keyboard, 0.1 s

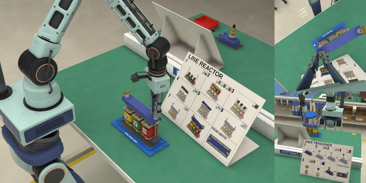R 76 983 1166, 1 100 0, -40 0 92, 14. Base. Camera 1165, 0 61 80, 100 0 0

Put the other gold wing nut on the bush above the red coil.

> s1 z10
